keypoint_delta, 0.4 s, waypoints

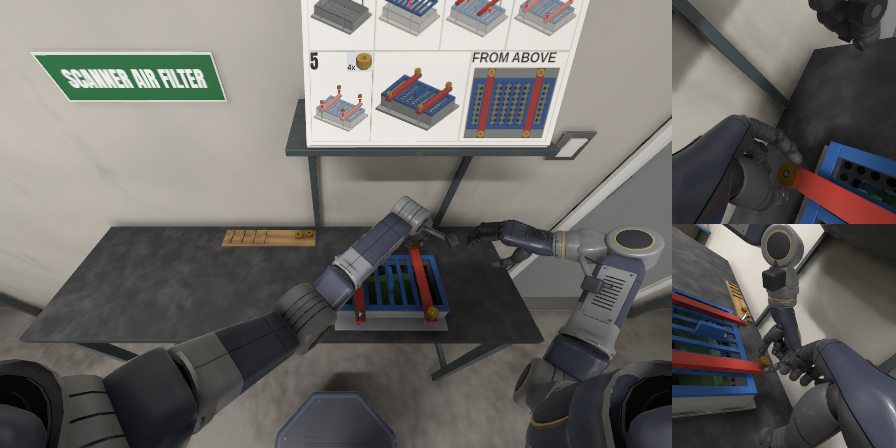R 375 504 341, -31 93 21, -76 -38 53, 65, tips 15 7 124, 21 86 126, 4 87 125, -12 87 122, -28 89 109. L 240 585 434, 0 100 0, -62 0 -79, 6, tips -1 -31 124, 32 -60 126, 6 -45 69, -10 -42 62, -22 -41 56. Base. Head 0 49. Camera 685, 0 75 66, 100 0 0

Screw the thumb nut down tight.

R500500500497498502503501497t500500500i500500500m500500500r500500500l500500500 L500500500493500491507500508t519507500i483494499m500500499r500500500l500500500 B500500500
